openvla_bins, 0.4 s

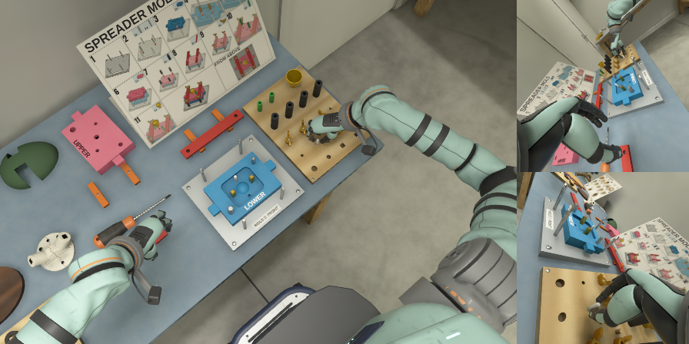R 145 -79 1020, -4 33 94, -98 -18 3, 4, tips 13 27 105, 13 50 106, 6 36 62. L -193 135 818, 0 34 94, -32 89 -32, 42, tips 13 -12 105, 18 -67 106, 3 -67 105. Base. Camera 959, 0 -34 -94

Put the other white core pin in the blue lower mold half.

128 129 130 128 128 128 0 128 131 128 129 124 127 128 128 128 128 128 128 128 128 128 136 128 128 128 128 128 128 128 128 128 128 128 128
